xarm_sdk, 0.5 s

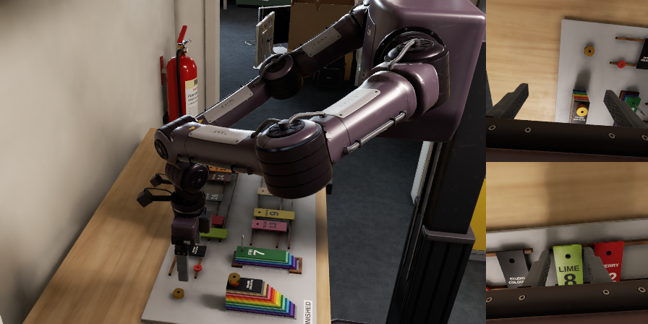R 546 -29 772, 0 0 -100, 2 -100 0, 48. L 467 267 934, 0 0 -100, 2 -100 0, 110. Base. Camera 263 1047 1632, 11 -86 -50, -99 -14 3
right.set_servo_cartesian([546.1, -28.6, 772.0, 180.0, 0.0, 1.0])
right.set_gripper_position(373)
left.set_servo_cartesian([466.6, 266.6, 934.3, 179.9, -0.1, 1.3])
left.set_gripper_position(850)
base.move(0.0, 0.0, 0.0)

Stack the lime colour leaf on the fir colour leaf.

right.set_servo_cartesian([544.6, -29.7, 780.9, 180.0, -0.1, 0.9])
right.set_gripper_position(262)
left.set_servo_cartesian([466.4, 267.0, 934.3, 179.9, -0.1, 1.3])
base.move(0.0, -0.1, 0.0)
